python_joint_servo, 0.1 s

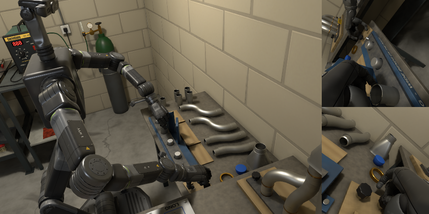R joints 23 69 -63 94 -8 -23 88, 450 -410 30, 26 0 -97, 97 0 26, 43, tips 15 7 118, 15 87 120, 6 44 74, -10 40 66, -21 39 60. L joints 64 28 -97 96 62 -33 -21, 421 -21 79, 28 -3 -96, 0 100 -4, 19, tips 15 -23 124, 15 -68 125, 6 -45 63, -10 -43 56, -22 -42 51. Torso joints 368. Base. Camera 181 -1060 876, 19 82 -53, 94 -31 -13
right.servo_j([0.410, 1.199, -1.097, 1.636, -0.136, -0.395, 1.533])
right.gripper.move(0.043)
right.move_thumb(0.015, 0.007, 0.118)
right.move_index(0.015, 0.087, 0.120)
right.move_middle(0.006, 0.044, 0.074)
right.move_ring(-0.010, 0.040, 0.066)
right.move_little(-0.021, 0.039, 0.060)
left.servo_j([1.119, 0.495, -1.687, 1.675, 1.076, -0.568, -0.359])
left.gripper.move(0.019)
left.move_thumb(0.015, -0.023, 0.124)
left.move_index(0.015, -0.068, 0.125)
left.move_middle(0.006, -0.045, 0.063)
left.move_ring(-0.010, -0.043, 0.056)
left.move_little(-0.022, -0.042, 0.051)
torso.move(0.368)
base.move(0.000, 0.000, 0.000)

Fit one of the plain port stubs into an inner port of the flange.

right.servo_j([0.424, 1.231, -1.103, 1.678, -0.106, -0.411, 1.518])
right.gripper.move(0.046)
right.move_thumb(0.014, 0.004, 0.118)
right.move_index(0.015, 0.086, 0.119)
right.move_little(-0.021, 0.040, 0.060)
left.servo_j([1.119, 0.495, -1.688, 1.674, 1.078, -0.567, -0.361])
left.gripper.move(0.004)
left.move_thumb(0.016, -0.028, 0.123)
left.move_index(0.016, -0.063, 0.124)
left.move_middle(0.006, -0.044, 0.063)
